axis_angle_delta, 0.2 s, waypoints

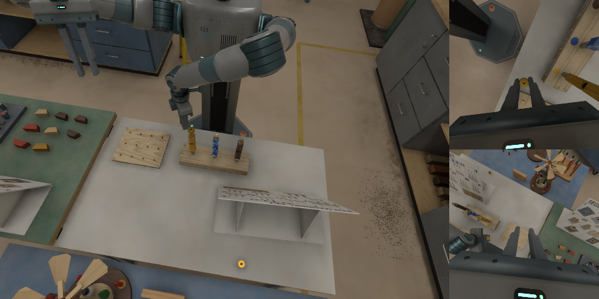R 533 -303 1289, 37 13 -92, 34 -94 0, 25. L 382 -102 908, 0 0 -100, 84 55 0, 24. Base. Camera 998 110 1756, -52 -2 -85, -15 99 7

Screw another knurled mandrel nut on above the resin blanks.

right position: 0.0 0.0 0.0; rotation: -0.94 -0.35 -0.03 0.1
left position: 1.7 2.3 4.0; rotation: 0.00 0.00 1.00 27.5; gripper: 0.0
base: 0.0 0.0 0.0
